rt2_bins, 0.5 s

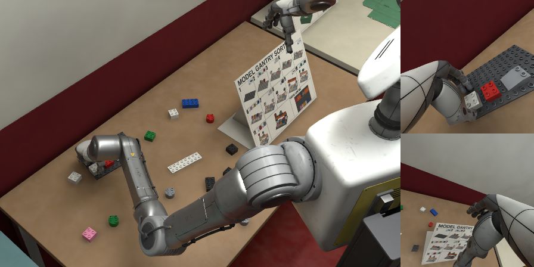R 560 -54 501, 0 0 -100, 100 0 0, 104, tips 9 -10 133, 25 112 135, 7 113 135, -11 113 131. L 640 507 36, 2 0 -100, -92 -38 -1, 42, tips 14 -21 134, 27 -78 136, 8 -79 135, -11 -45 64. Base. Camera -386 624 1306, 61 -30 -74, -37 -93 7

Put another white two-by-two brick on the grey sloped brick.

0 128 128 128 128 128 128 0 128 128 128 128 128 128 128 128 128 128 128 128 123 159 156 129 130 167 145 128 126 128 127 129 128 127 129 128 128 128 131 128 128 128
